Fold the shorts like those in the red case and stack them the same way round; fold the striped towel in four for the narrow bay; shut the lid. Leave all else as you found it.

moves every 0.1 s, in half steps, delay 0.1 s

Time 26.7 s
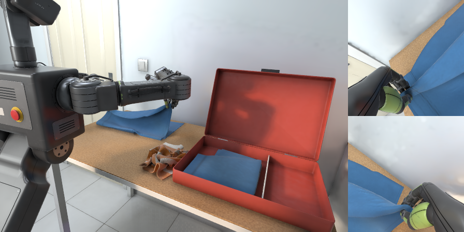C519 R497579537498600498547503588001t516543622i521559625m505559624r488555622l473556609e506531441 L396599576496599491452490413002t517457623i522441626m504440625r487446622l472445609e320534520

R516530537498500499500e479508539 L500510507493500503500
R516530534 L500510507493500503500t502476488i498517493m501509496r500501500l500501500
R516532534500500500500 L502508508495500504500
R515536531499502502500 L501514506495500504500
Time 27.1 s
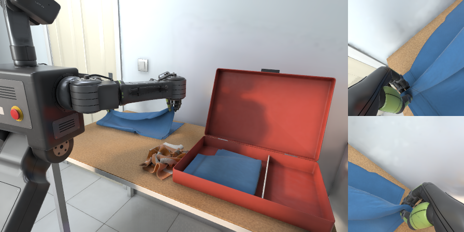C519 R501585544498600496547504588001t516543622i521559625m505559624r488555622l473556609e502533448 L396601577493599487453485413002t517458623i522441626m504441625r487447622l472445609e324535520

R514536530 L499510504493500503500
R513538528500500500500 L499510504493500503500
R513540528498500499500 L498510506495500504500
R513542528 L501510506495500504500
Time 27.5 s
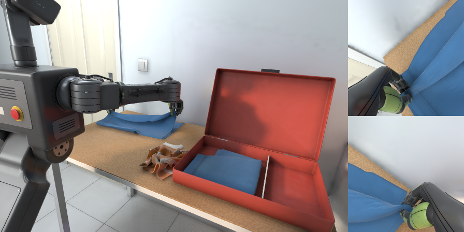C519 R505595552497600495548506588001t516543622i521559625m505559624r488555622l473556609e497538455 L397605579490598482453479414002t517458623i521441626m504441625r487447622l472446609e329538520

R512542525500500500500 L499510504495500504500
R510538521500500500500 L499510504496500502500
R507528514500500500500 L498508503496500502500
R503518507
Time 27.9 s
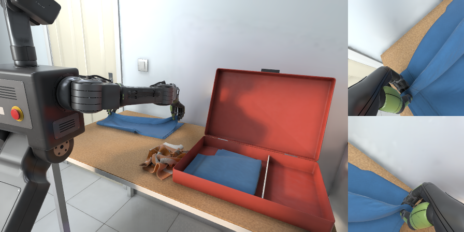C519 R507605558497600494548507588001t516543622i521559625m505559624r488555622l473556609e490543463 L397607580488597478454475415002t517458623i521441626m504441625r487447622l472446609e334540520

hold
R499498497500500500500 L497498498
R499496497
hold
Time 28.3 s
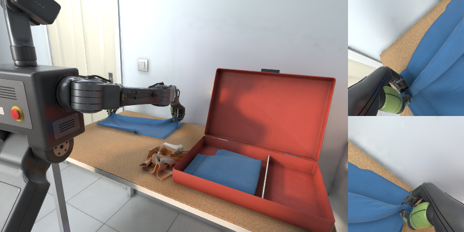C519 R508606558497600494548507588001t516543622i521559625m505559624r488555622l473556609e487545465 L397608580488597477454474415002t517458623i521441626m504441625r487447622l472446609e335540520

hold
hold
R498496499t502518492i499488495m500495498r500502500l499502500 L498498499t501480490i499514494m500506497r500498500l500498501
R500496500t500500499i500500499m499505500r500509501l499510501 L499498502t500498498i500501498m500495499r500492500l499489502
R500496500t499478502i500515500m500513500r500521500l498519501 L499496502t498521502i500486500m500485500r500481501l499478501
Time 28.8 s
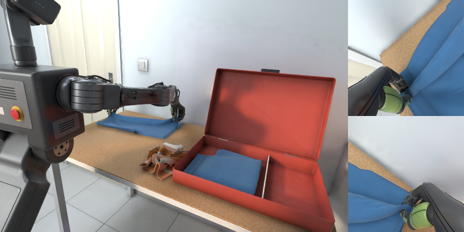C519 R508607559497600494548507588001t516543622i521559625m505559625r488556622l473557609e487545465 L397608581487597478454474415002t517458623i521440626m504441625r487447622l472445609e336540520

Rt499471503i500518501m500517501r500517500l500520500 Lt498529502i500483500r500479500l499478500
Rt499473502i500518501m500515501l501514499 Lt498528501i500482500m500485500l501485499
Rt500487500i500508500r500507499l502508499 Lt500513500i500491500m500491500r500491499l502493499
L499498497t500503500i500497500m500495500r500495499
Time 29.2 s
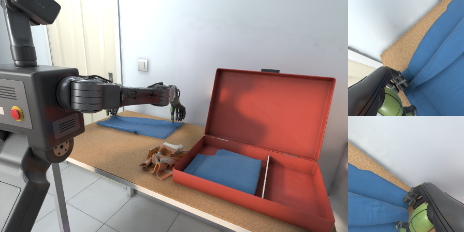C519 R508606559497600494548507588047t515516625i521578626m504578626r487575622l472579610e486545466 L397608581487597477454474415048t515485624i521421625m504423625r487424622l472420610e336540520

Rr500504500
hold
hold
R496496495
Rt500501500
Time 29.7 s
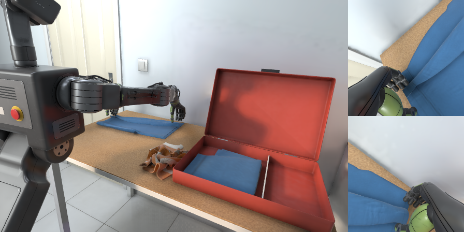C519 R508606559497600494548507588051t515514624i521579625m504580626r487580622l473582609e486545466 L397608581487597478454474415050t515486624i521420625m504421625r487421621l473419610e336541520

hold
hold
R498488496501500498500t500504500i500498500m500499500r500498500l500499500 L499488494503500499500t500499500i500502500m500501500r500501500l500501500
R494478494t500509499i500495499m500497499r500496500l500496500 L502480489505500496500t500496500i500505500m500504500r500504500l500503500
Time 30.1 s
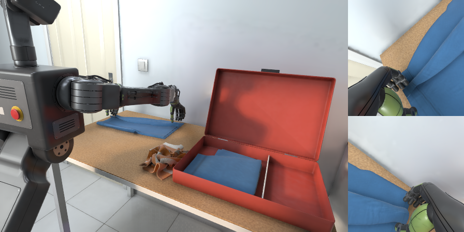C519 R508606559497600494548507588050t515515624i521579625m504580626r487580622l473582609e487545465 L397608581487597478454474415050t515486624i521420625m504421625r487421621l473419610e336541520

R489468491504500498500t500504500i500498500m500498500 L504470483509500494500t501491499i500504500m500502500l500503500
R483464486507500497500t500511498i500494499m500496499r500495500l500495500e526478479 L507466478512500493500t500495500i500504500m500504500r500504500
R478468483507500497500t499501501i500497501m500496501 L515470474514500493500t500497500m500501500r500503500l500504500
R474478481507500497500i500499500m500499500r500495500l500496500 L520480470514500493500t500490498i500507499m500504499r500505500l500506500
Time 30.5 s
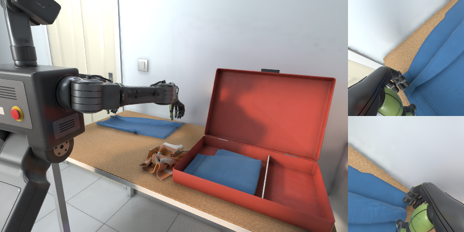C519 R506601558498600497548504588039t516522624i521575625m504577625r487576622l473578609e491541462 L399603579491598484453481414040t516479624i521425625m504424625r487424621l473422610e330537520

R469488482507500497500t501508499i500495500m500497500r500496500l500496500 L524488470513500492500t500497500i500505500m500504500l500503500e490486501
R464496481507500497500t500503500i500495500m500495500r500495500l500496500 L526496471512500493500t500498500i500504500r500504500l500504500
R457502479507500497500t500502500l500496500 L531498470512500493500t500500501i500503500m500504500r500504500l500503500
R450504477505500496500t499500501i500496500m500495500r500496500l500496500 L535502465509500494500i500504500m500504500r500504500l500504500
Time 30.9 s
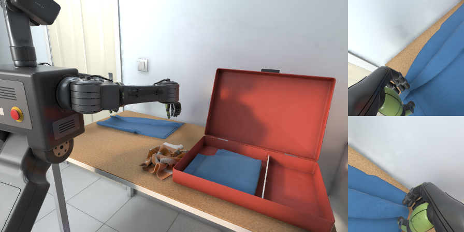C519 R500598554501600502548498588028t516528623i521570625m504572625r487570622l473572609e496539456 L404600573496600494452493412030t515475624i521431625m504428625r487430621l473427610e326534520

R446506477504500498500i500496500m500495500r500497500l500496500 L537502465509500494500t500497500m500504500r500504500l500504500
R447508479506500499500t500504499i500497499m500498499r500495500l500495500 L535504468510500495500t500497500i500504500m500504500r500504500l500505500
R449510479507500497500t500504500i500496500m500496500 L531506470510500495500t500497500i500504500m500504500r500504500l500505500
R453514481505500496500t501506499i500497500m500499500r500496500l500496500e500504500 L530508472512500493500t500497500i500504500m500504500r500504500l500505500e516508498
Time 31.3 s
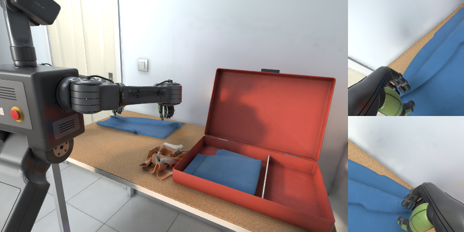C519 R489600550503600506548493588022t515528624i521565625m504566625r487565622l473567609e499540453 L412601567500600501452501412023t515472624i521435625m504433625r487435621l473432610e329535520

R460520481505500496500t501513496i500494498m500497499 L527516477510500495500t500497500i500504500m500504500r500504500e517512499
R465528484506500499500t500502500i500496500m500495500r500496500l500496500 L521526483508500495500t499497500i500504500m500504500r500504500l500504500e516520498
R475540486504500498500t499499502 L516538487506500494500t499497500m500504500e516528498
R482544491r500497500l500497500 L513544492505500496500t500496500i500503500m500504500r500502500l500503500
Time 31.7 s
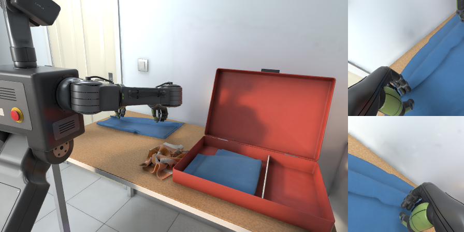C519 R481605546505599510548489587008t516538622i521559624m504563625r487561622l473563609e499542452 L418605562504600509452510413014t515469624i521440625m504438625r487440621l472438610e332538520

R488542492501500498500t500500501 L504544493504500498500t500496500
R495526497503500499500t501508497i500495499m500497499 L501528496504500498500t501496499i500503499m500501500
R497512498t500502500i500498500m500497500 L498514496503500499500t501488496i500507498m500503499
Rt500507498i500498499m500499499r500498500l500498500 Lt500498500i500501500m499500500r500506500l500504500
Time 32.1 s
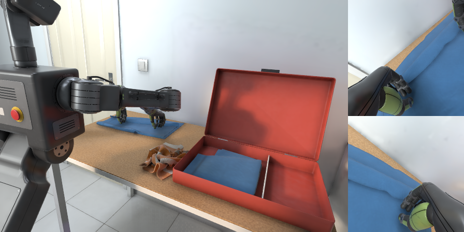C519 R479614545507599512548486587007t515536624i521558625m504559625r488558622l472560609e498547453 L420614561507599512453513413006t515464624i521443625m504442625r487442621l472440610e334544520

Rt501512496i500496498m500498499r500496500l500496500 Lt500494498i500503499m500502499l500505500
Rt500497501i500501501m500500501r500501500l500501500 Lt501490496i500506498m500503499
Rm500500501r500502500l500502500 Lt500504502i500497501m500500501r500496500l500497499
L498498499i500496501
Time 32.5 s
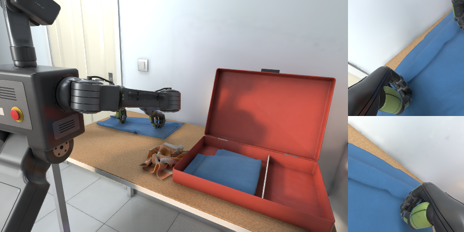C519 R479614545507599512548486587000t515544622i521556624m504557624r487556622l472558609e498548453 L420614561506599512453514413000t515457622i521447624m504444624r487447621l472445610e334544520

Rt500497501 Lm500498501l500496500
R500498500
hold
Lt500502500
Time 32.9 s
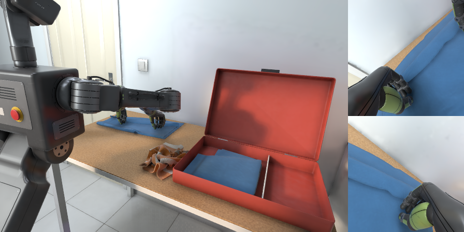C519 R479614546507599512548486587006t515536625i521557626m504557625r487558622l472560610e498548453 L420614561506599512453514413004t515463624i521443625m504443625r487442621l472440609e334544520

hold
Lt499502500
R499498502 L501498503
R503498509 L503498507
R508496517 L507498514
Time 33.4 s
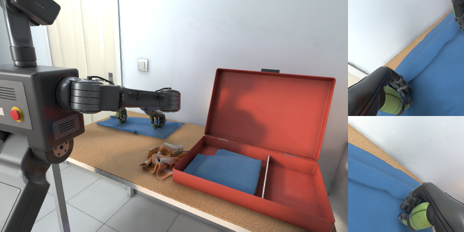C519 R479614546507599512547486587006t515536625i521557626m504557625r487558622l472560610e498548453 L421614562506599512453514413006t515465624i521443625m504443625r487442621l472440609e334544520

R514496523t499501499 L511498524
R515498529 L513498528
R515498529 L515498529t500499500
R513498528 L515498529
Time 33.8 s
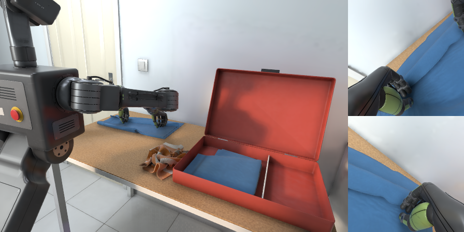C519 R482614552507599512547486587006t514537624i521557626m504557625r487558622l472560610e495548456 L424614567506599512453514413007t514466625i521443625m504443625r487442621l472440609e338545519

R515496529t501499501 L513498528t501498499
R515498529 L513498528t501497499e529500495
R515498529e480496523 L515498529e533500493
R515498529t500501500 L515498529t500497500
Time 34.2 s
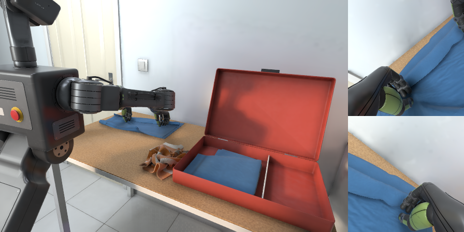C519 R486614558506599512547486587007t515535625i521557626m504557625r487558622l472560610e492549459 L427614573506599512453514413007t515465624i521443625m504443625r487442621l472440609e343545519

R515496529 L513498528t500497500
R512500525 L511498524
R509498520t500501499 L510498518
R505498510 L505498510t500497499
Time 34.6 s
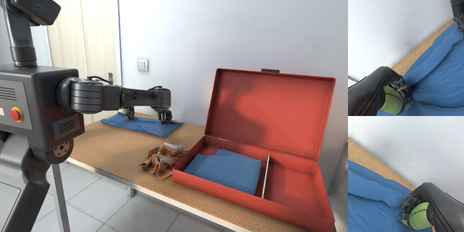C519 R489614564507599512547486587006t515536625i521557626m504557625r487558622l472560610e488548464 L430614579506599512452514413006t515464625i521443625m504443625r487442621l472440609e350546517

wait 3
Lt501499500
hold
hold
Lt500499500
Lt500500499
Rt500500501
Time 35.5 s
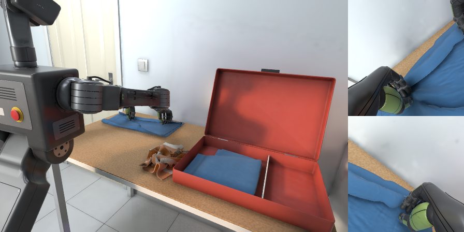C519 R490614565507599512548486587006t515537624i521557626m504557625r487558622l472560610e486549465 L431614580506599512453514413005t515463624i521443625m504443625r487442621l472440609e352547517

hold
R500498500 Lt500500501
R502498504 L500494500
R503498509 L501488503
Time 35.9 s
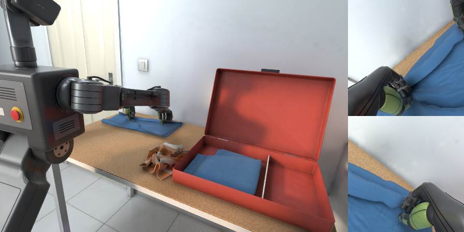C519 R490614566507599512548486587006t515536625i521557626m504557625r487558622l472560610e486549465 L431614580506599512453514413005t515464624i521443625m504443625r487442621l472440609e352547517

R507496519501500498500 L506488513501500498500
R511496527504500498500t500501499 L511492524504500498500
R515498529507500497500 L514498526507500497500t500499499
R514498526508500495500 L513500528508500495500
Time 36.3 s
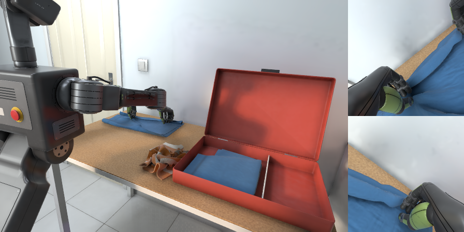C519 R492614570508599514547484587006t515536625i521557626m504557625r487558622l472560610e482550468 L433613584508599514453516413006t515464625i521443625m504443625r487442621l472440609e355548516

R512496525508500495500 L513498528508500495500
R512496525509500494500t499500500 L512494525508500495500
R511494524510500495500 L513492520510500495500
R508488517508500495500 L508490517510500495500
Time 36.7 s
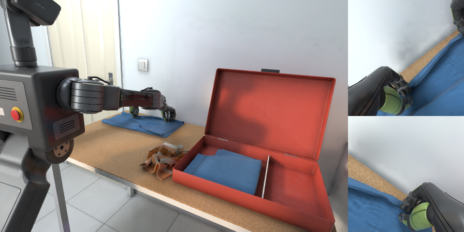C519 R496614577511597520547478586006t515536624i521557626m504557625r487558622l472560610e476552472 L437612591511598519453522414005t515463624i521443625m504443625r487442621l472440609e363551512

R505474510505500496500 L504480512t500501500
R502458504t501500500 L501466506
R493442488 L496448495
R484432473e554454473 L489438483e445470536
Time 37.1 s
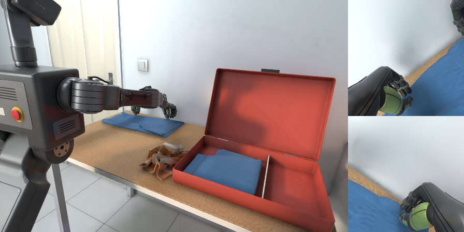C519 R497608579513597523546474585006t515536624i521557626m504557625r487558622l472560610e474551473 L439608594512597523453526415006t515464624i521443625m504443625r487442621l472440609e369551509

R476426456499500502500 L481430474e433468537
R470428444496500502500 L479428462497500501500
R469438441496500502500 L475438458494500501500
R470454444496500502500 L476454456494500501500
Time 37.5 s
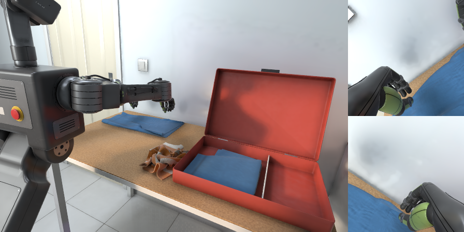C519 R492593570512597522547475585006t515536624i521557626m504557625r487558622l472560610e488540465 L435593588512597522454525415006t515464624i521443625m504443625r487442621l472440609e354543516

R480476465496500502500 L483474472496500502500
R490490486 L493490488
hold
hold
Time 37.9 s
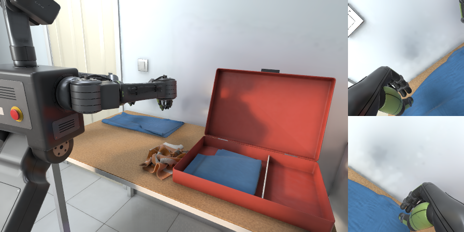C519 R489589564511597520547477585006t515536624i521557626m504557625r487558622l472560610e493537460 L433589583510597520453523414006t515464624i521443625m504443625r487442621l472440609e347539519

R498492496498494499500t500499500i500501500m500501500r500501500l500501500 L495492490500506500500t500501500i500498500m500498500r500499500l500498500
R495484492499488497500t500496500i500504500m500504500r500504500l500504500 L491484480499510502500t500504500i500496500m500496500r500496500l500496500
R494478491501484496500 L490474475498516503500m500496500
R494476491499480494500t500495500i500505500m500505500r500505500l500505500 L490472467497522505500t500505500i500495500m500495500r500495500l500495500
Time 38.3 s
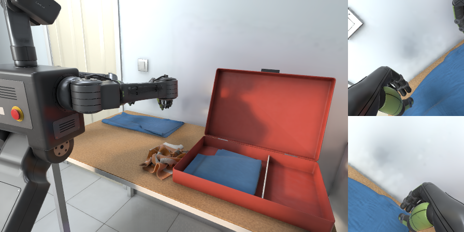C519 R489587563511597520542477588011t515534624i521559626m504560625r487560622l472562610e494536459 L432587581510598519449522417011t515466624i521440625m504440625r487440621l472438609e345538519

R495476492497478493500i500504500m500504500 L490472465497524505500
R494476494499476494500t500495500i500505500m500505500r500505500l500505500 L491474466497524505500t500505500i500495500m500495500r500495500l500495500
R492478495499476494500i500504500 L493476467497524505500e483482503
R492480495499478494500t500495500i500505500m500505500r500505500l500505500 L493478467497524505500t500505500i500495500m500495500r500495500l500495500
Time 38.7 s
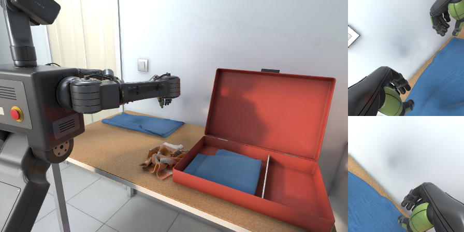C519 R488583562512597521525477594021t515529624i521565626m504565625r487566622l472568610e497534456 L430582574509598515434517427021t515471624i521435625m504435625r487434621l472432609e339535520

R493480496499478494500t500496500 L493478467498522506500
R493482496499476494500t500495500i500505500m500505500r500505500l500505500 L496482466497522508500t500505500i500494500m500495500r500495500l500495500
R492484497499476494500t500496500 L497484467496524507500i500496500
R492488497499478494500t500495500i500505500m500505500r500505500l500505500 L496486469497524505500t500506500i500495500m500495500r500495500l500495500
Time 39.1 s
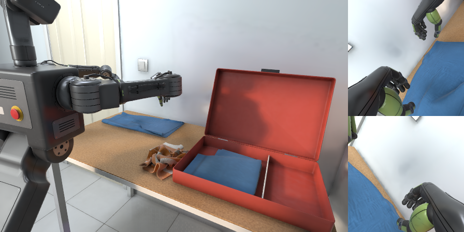C519 R487579562512597522507477597032t515524624i521570626m504571625r487571622l472573610e498532454 L430578567507599512422512439032t515476624i521429625m504429625r487429621l472427609e335532520

R491492499497478493500t500496500 L496490469497524505500
R489492498497476493500t500495500i500505500m500505500r500505500l500505500 L499492468497524505500t500505500i500495500m500495500r500495500l500495500
R488494500497474493500t500496500 L502496468497526505500
R490496501497472493500t500495500i500504500m500504500r500504500l500504500 L502496468498530503500t500504500i500496500m500496500r500496500l500496500
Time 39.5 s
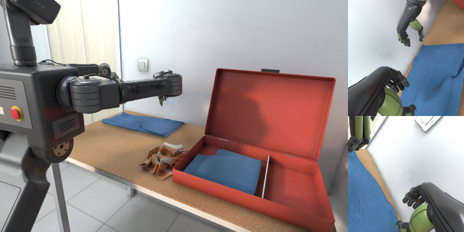C519 R485578562513597522489479597043t515518624i521576626m504576625r487577622l472579610e498531454 L430577560505600508411508454043t515482624i521424625m504424625r487424621l472421609e334531520

R489500502498470492500i500503500m500503500 L506498468498532503500m500497500r500497500
R487500506498470492500t500496500i500504500m500504500r500504500l500504500 L509500468498534503500t500505500i500496500m500496500r500496500l501496500
R484500506498470492500 L514502464496536502500
R483498508498470492500t500496500i500504500m500504500r500504500l501504500 L516502465496536502500t500505500i500496500m500496500r500496500l500496500
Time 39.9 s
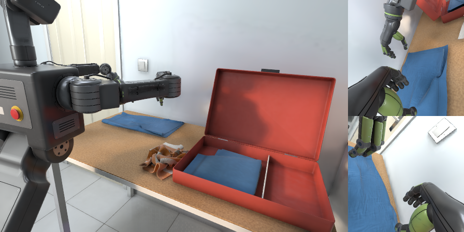C519 R483578563513596523467482593052t515514624i521580626m504580625r487581622l472583610e497532455 L432577553504600506403505478052t514487624i521420625m504420625r487419621l472417610e335533520

R482500510497468491500 L520502465498534503500e531508496
R479502510497468491500t500495500i500504500m500504500r500504500l500504500e473508530 L524504463498534503500t501504500i500496500m500496500r500496500l500496500e537506495
R481504511497470491500e470504531 L527506463498534503500r500497500
R481502514497470491500t501495500i500504500m500504500r500505500l500503499 L529506464499536502500t500504500i500496500m500496500r500496500l500497499
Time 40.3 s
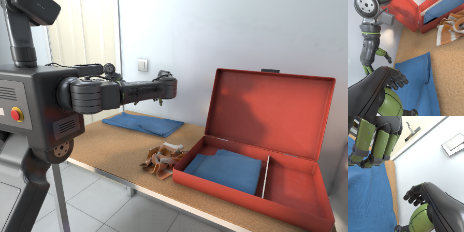C519 R479579566513596524445487583060t514509624i521585626m504585625r487585622l472588610e493535460 L437578546502600502400502504061t515491624i521416625m504415625r487415621l472412609e341535520

R477506516497468491500 L529510464498536503500i500497500m500497500r500497500
R477508516498470492500t500497500i500503500m500503500r500503500l500503499 L529512466498532503500t500503500i500497500m500497500r500497500l500497499
R480508513498476492500l500502500 L526512471499526502500m500498500
R486506507499482494500t500499500 L519508479499520502500
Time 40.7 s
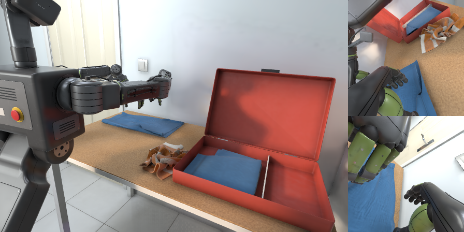C519 R475581570514596525428492569068t515505624i521588626m504588625r487589622l472591608e485536468 L444581539500600501404500528068t515495624i521412625m504412625r487411621l473411609e352538518

L509502487
R496498499
hold
hold
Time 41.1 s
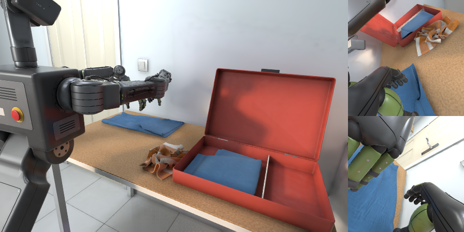C519 R474581571514596526424494564069t515504624i521589626m504589625r487589622l473589609e481537471 L446581536500600500406500535069t515495624i521411625m504411625r487411621l472408608e356539516

hold
R498498496
L496500499500502500500t500501500i500499500m500499500r500499500
L493504503
L490510505t500502500i500498500m500498500r500498500l500499499
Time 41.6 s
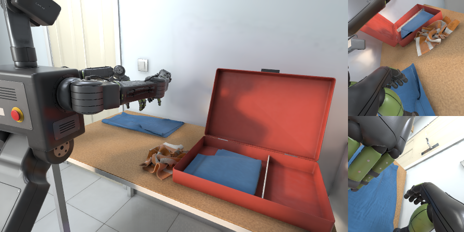C519 R474581571514596526424494565069t515504624i521589626m504589625r487589622l473589609e481537471 L446582537500600500406500535069t515495624i521411625m504411625r487410621l472408608e356539516

L484514506
L483518508499502497500t500502500i500498500m500498500r500498500l500498499
L483518508t500502500
L483518508500502500500t500503500i500498500m500498500r500498500l499495498
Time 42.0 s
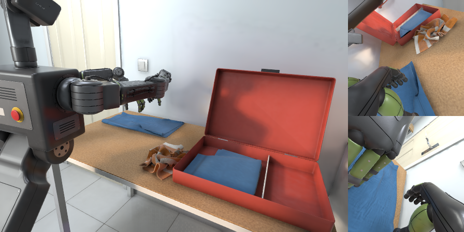C519 R474582571514596526424494565069t515504624i521589626m504589625r487589622l473589609e481537471 L443585539500600500407500536073t515497624i521409625m504409625r487409622l473410609e355541516

L483518508t500502500
L483518508500502500500t500502500i500497500m500498500r500497500l499495498
L482518510
L483518508t500502500i500498500m500498500r500498500l500495498
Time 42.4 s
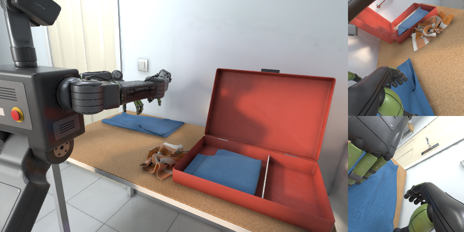C519 R474582571514596526424494565069t515504624i521589626m504589625r487589622l473589609e481537471 L440589541500600500407500537078t515500624i521407625m504407625r487406622l473408608e353544517

L483518508500502500500m500498500e498508499
L483518508t500502500i500498500m500497500r500498500l499495498e500504500
L482518510501502498500m500498500
L483518508t500502500i500498500m500498500r501498500
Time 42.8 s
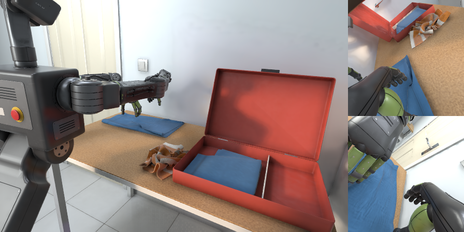C519 R474581571514596526424494565069t515504624i521589626m504589625r487589622l473589609e481537471 L437594543500600500408501539082t515502624i521405625m504404625r487404622l473404607e351545517

L483518508500502500500l500499499
L483518508500502500500t500502500i499498500m500498500r500498500l500498499
L483518508500502500500
L483518508500502500500t500502500i500498500m500498500r500497500
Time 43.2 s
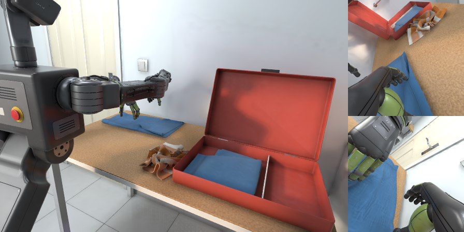C519 R474582571514596526424494565069t515504624i521589626m504589625r487589622l473589609e481537471 L434598545501600500408501540087t515504624i521402625m504402625r488402622l472403606e350548517

L485518509r500498500l500498499
L483518508500502500500t500502500i500498500m500498500r500498500l500498499
L483518508
L483518508500502500500t500502500i500498500m500497500r500498500l500498499
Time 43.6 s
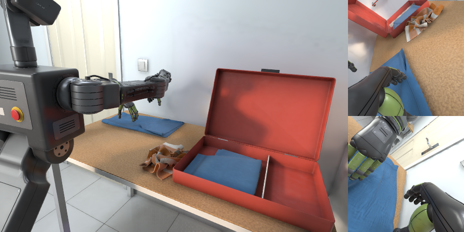C519 R474582571514596526424494565069t515504624i521589626m504589625r487589622l473589609e481537471 L431603548501600499409501541091t515506624i521400625m504400625r487399622l472400605e349550517

L483518508
L483516508501502498500t500502500i500498500m500498500r500497500l500498499
L483518508i500499500r500498500
L483518508498502499500t501502500i500499500m500498500r500498500l500498499
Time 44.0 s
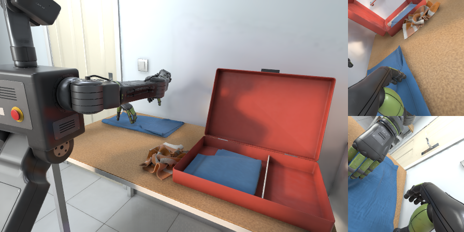C519 R474582571514596526424494565069t515504624i521589626m504589625r487589622l473589609e481537471 L428607550501600500409501542096t515509624i521397625m504397625r487397622l472398604e349553516

L483518508
L486518507500502500500t500502499i500499499m500497500r500498500
L484518506
L485516505500502500500i500498499l500499499
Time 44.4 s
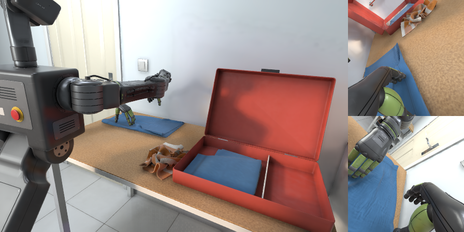C519 R474582571514596526424494565069t515504624i521589626m504589625r487589622l473589609e481537471 L424612552502600499410502544096t515511624i521396625m504395625r487395622l472396603e349555516

L487510506t500501500r500499500
L492504502
hold
L497500498
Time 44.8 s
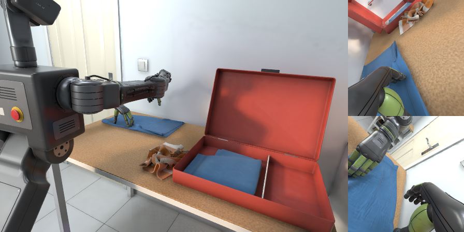C519 R474581571514596526424494565069t515504624i521589626m504589625r487589622l473589609e481537471 L422614554502600498410502544096t515512623i521399626m503394625r487393622l472399604e350556515

hold
hold
L494498494i500495498
L492498487i500494498
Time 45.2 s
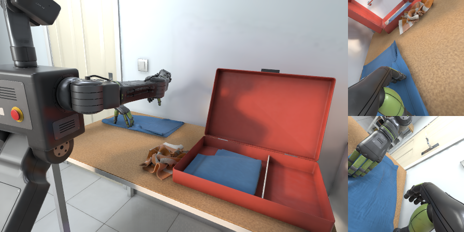C519 R474581571514596526424494565069t515504624i521589626m504589625r487589622l473589609e481537471 L422615554502600499410502544096t515512623i521399626m504394625r487393622l473399604e350556515

L489498481t501501500
L485498476
L484498473i500499500e463502505
L486498474e468498505
